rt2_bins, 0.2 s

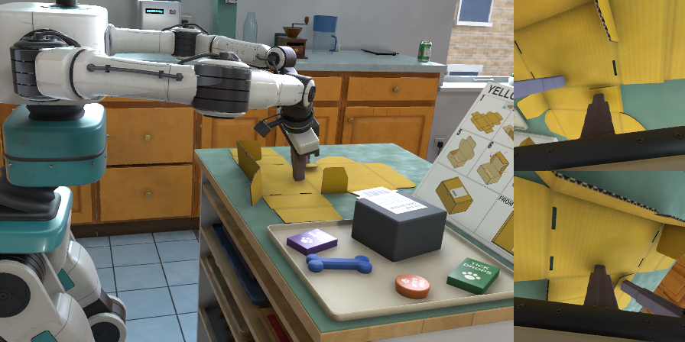R 572 -37 18, 23 46 -86, -18 89 43, 0. L 612 52 26, 21 -33 -92, 2 94 -34, 0. Base. Camera 187 -1207 433, 22 92 -32, 97 -22 6

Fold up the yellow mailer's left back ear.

0 128 128 128 128 128 128 254 128 128 127 128 128 128 255 128 128 128
